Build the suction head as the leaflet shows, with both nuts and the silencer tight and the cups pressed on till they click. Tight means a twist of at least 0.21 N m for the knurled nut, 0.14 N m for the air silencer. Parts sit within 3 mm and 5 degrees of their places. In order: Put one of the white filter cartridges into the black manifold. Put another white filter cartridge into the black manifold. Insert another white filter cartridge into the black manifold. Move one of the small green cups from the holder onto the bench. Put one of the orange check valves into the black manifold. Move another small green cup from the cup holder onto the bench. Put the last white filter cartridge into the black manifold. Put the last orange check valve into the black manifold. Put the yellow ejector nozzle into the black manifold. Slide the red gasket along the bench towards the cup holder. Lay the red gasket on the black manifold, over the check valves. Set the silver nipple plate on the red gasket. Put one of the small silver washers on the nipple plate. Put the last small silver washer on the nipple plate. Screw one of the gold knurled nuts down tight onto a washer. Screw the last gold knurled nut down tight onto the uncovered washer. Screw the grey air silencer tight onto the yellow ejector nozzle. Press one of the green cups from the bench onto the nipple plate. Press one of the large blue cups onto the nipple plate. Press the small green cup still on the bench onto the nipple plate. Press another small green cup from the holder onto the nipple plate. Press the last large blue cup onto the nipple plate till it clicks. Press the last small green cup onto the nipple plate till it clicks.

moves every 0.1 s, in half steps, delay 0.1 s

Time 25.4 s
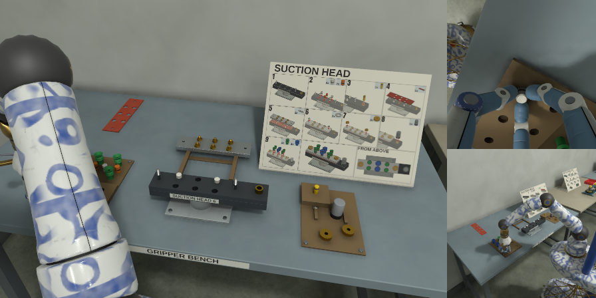C536 R389651413500600500517500599013t500486647i513507647m488507647e436547360

R500496500t500503498i495497497m505497497
R500490500t500507496i490494494m510494494
R500482500t500511494i486492491m513493491
R503474500
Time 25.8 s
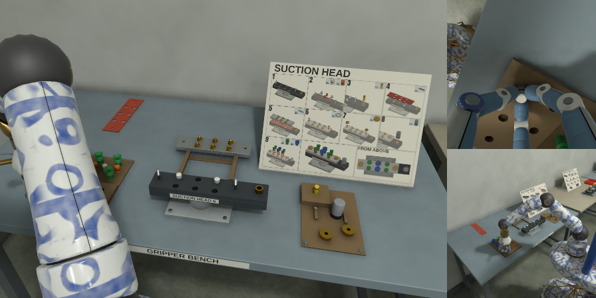C536 R389650413500600500517500599010t500487646i511506647m489506647e436547360

R510460500
R523448499
R547444500i488492493
R567446499
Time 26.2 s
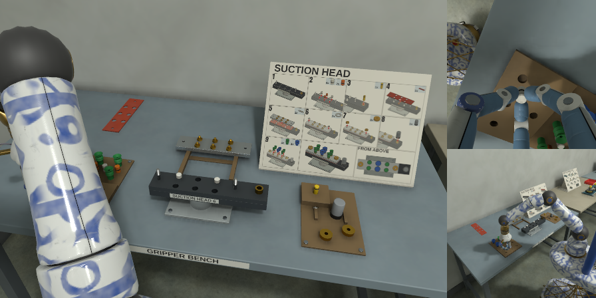C536 R392642413500600500517500599009t500488646i511506646m490506646e439543357

R584452500500500500500
R592458500
R594464500
R594472500
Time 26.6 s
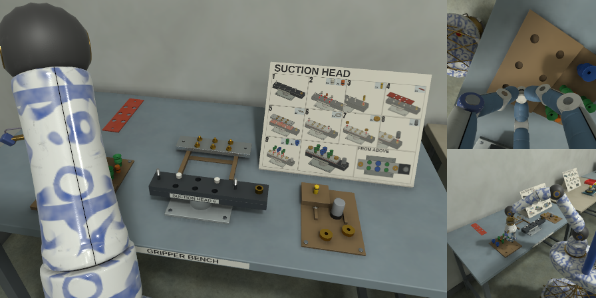C536 R409632413500600501517499599009t500488646i511506646m490506646e449534350

R597478499
R599480500
R599484500
R599488500
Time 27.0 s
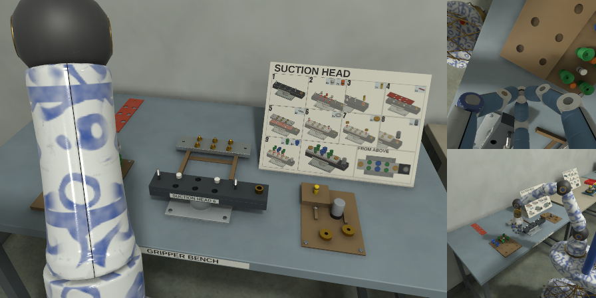C536 R429626412500600501517499599009t500488646i511506646m490506646e458529344

R599494500
R599498500
R599506500
R594514500
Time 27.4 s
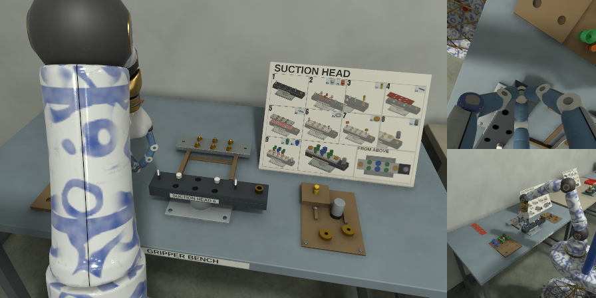C536 R451625412500600501517499599009t500488646i511506646m490506646e464527340

R579524501
R557530500
R534530500
R516526499
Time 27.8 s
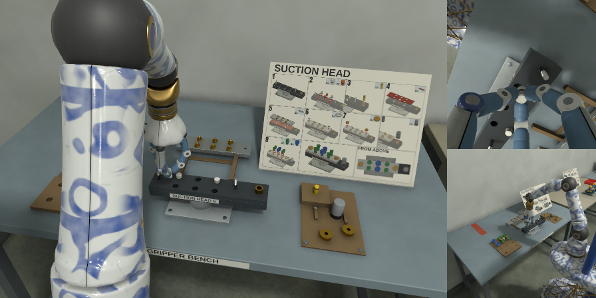C536 R468630412500600501517499599009t500488646i511506646m490506646e469527341

R506516499
hold
hold
hold
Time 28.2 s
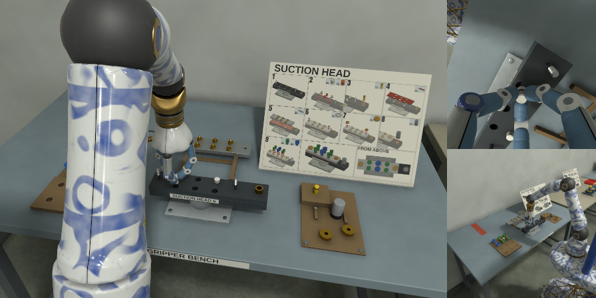C536 R470633412500600501517499599009t500488646i511506646m490506646e470528342

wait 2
R501502498
R500506497
R500508497
R500508500m511493494
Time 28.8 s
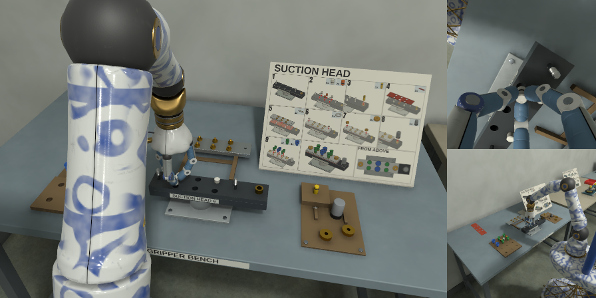C536 R470634412500600501517499599009t500488646i511506646m490506646e470528342

R500508500
R500508500
R500508500
R500510500e509502504
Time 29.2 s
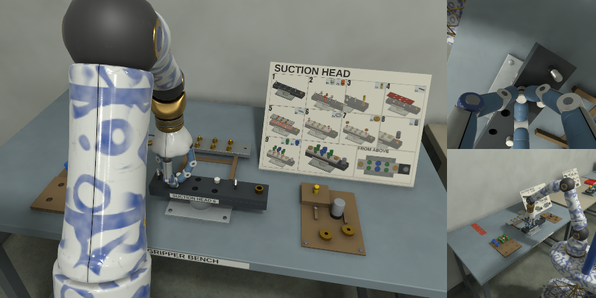C536 R470636412500600501517499599009t500488646i511506646m489506646e470529343

R500510500
R500508500
hold
hold
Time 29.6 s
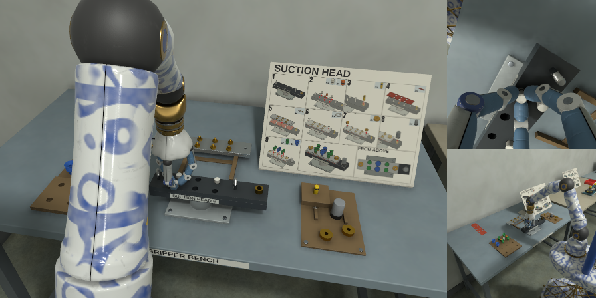C536 R470638412500600501517499599009t500488646i511506646m489506646e471529344

hold
Rt500505498i494496497m506496497
Rt500499500i499500500m501500500
Ri501500500m499500500
Rt500499500i501501500m499501500
Rt500498499i502501499m498501499
Rt500498499i502501499m498501499
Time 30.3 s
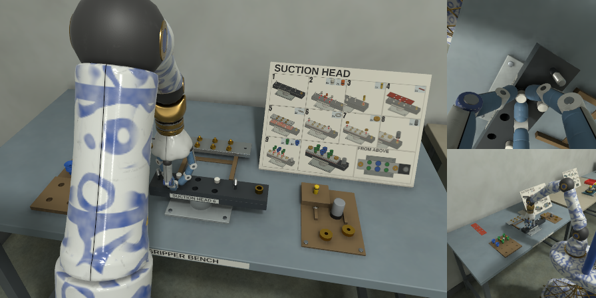C536 R470638412500600501517499599012t500486647i512507647m488507647e471529344

R500494500t500492500i507504500m492505500
R500488500t500491501i508505501m492505501
R500478500m493504501
R497470500
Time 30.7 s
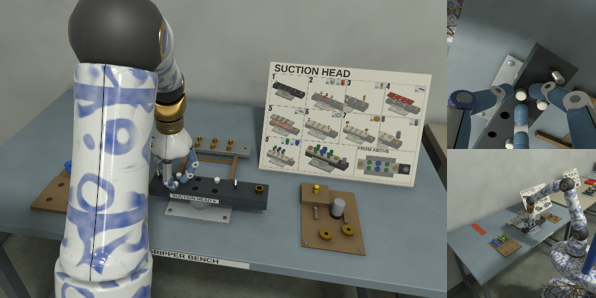C536 R470637412500600501517499599026t500478646i518510646m482510646e471529344

R489458505500498500500
R475452514
R448462527499496502500
R423480538499496502500
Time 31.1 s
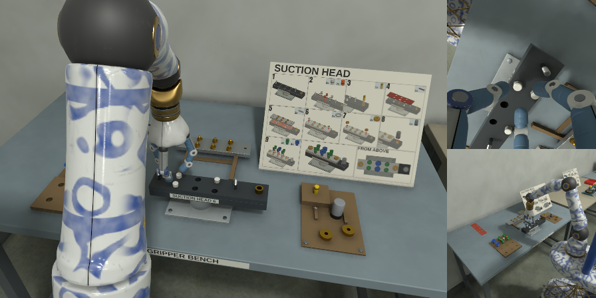C536 R467628413500600501516499599033t500475647i521512647m479512647e470527341

R408500544500496500500
R405512545500496500500
R408522544500494500500
R408532544500494500500
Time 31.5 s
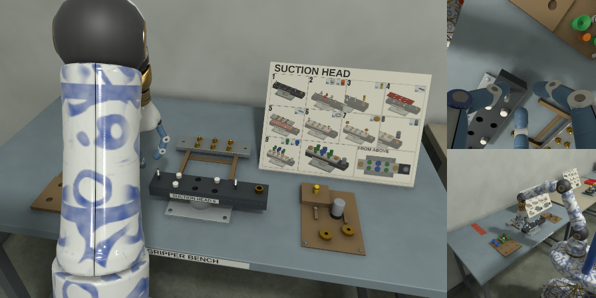C536 R449627422500600500513500599033t500475647i521513647m479512647e464532349

R411538541502494501500
R416542540502496501500
R429542533502498501500
R446540527502498501500
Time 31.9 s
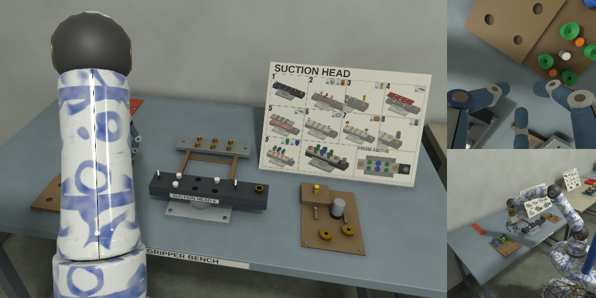C536 R430634431500600499509501600033t500475647i521513647m478512647e456541361

R465532517
R481526509502498501500
R493514502
R499504502
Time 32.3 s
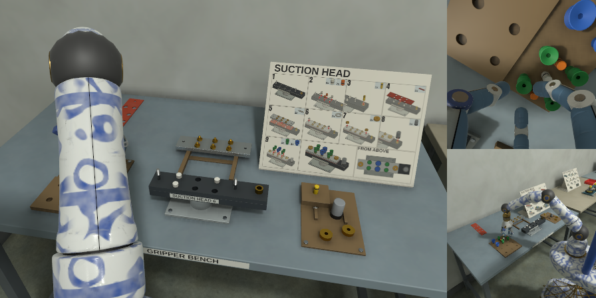C536 R422642435500600499508501600033t500475647i521513647m478512647e452548366

hold
hold
R500498500500516500500
R500498500500532500500
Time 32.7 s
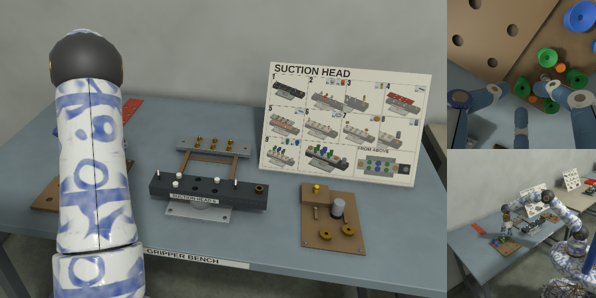C536 R422642435500600500509500600033t500475647i521513647m478512647e451548367

R502500501501548498500
R502500501501560498500
R500500500500564500500
R500498500502562501500
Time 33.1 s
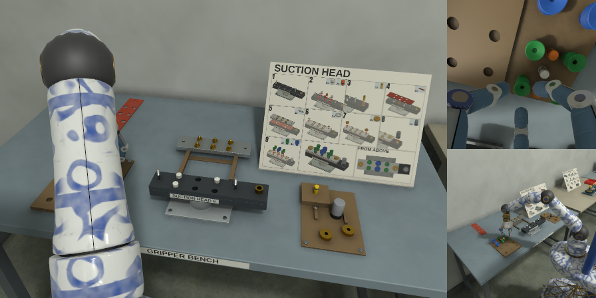C536 R422642436500600500546500589033t500475647i521513647m478512647e449548366

R502498501503554500500
R502498501501542498500
R499500502500524500500
R502502501500512500500
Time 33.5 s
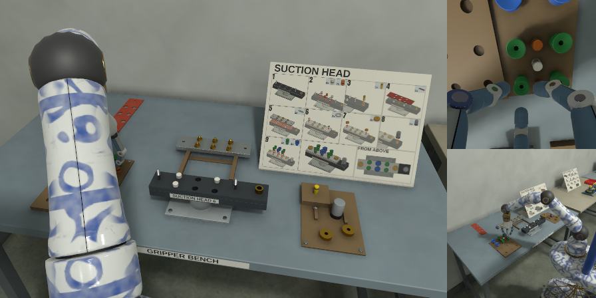C536 R422642436500600500574500567033t500475647i521513647m478512647e446548365

R500500500
hold
R500500500500500500500
R500500500
hold
R498510499
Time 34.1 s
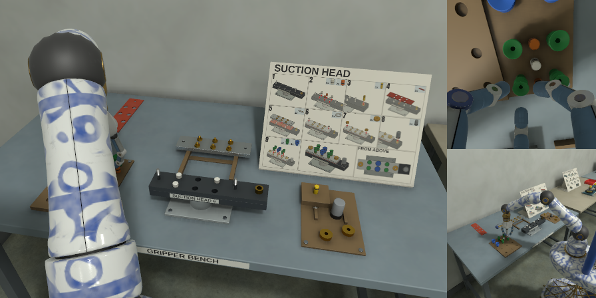C536 R422642436500600500576500565033t500475647i521513647m478512647e446548365

R500520497
R501526498
R501526498
R500522500
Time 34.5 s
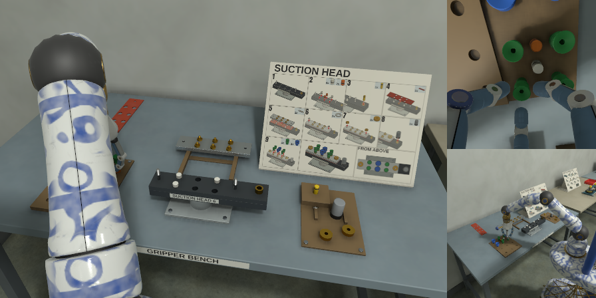C536 R422646436500600500576500565033t500475647i521513647m478512647e446549366

R500514500
hold
R500500500
hold
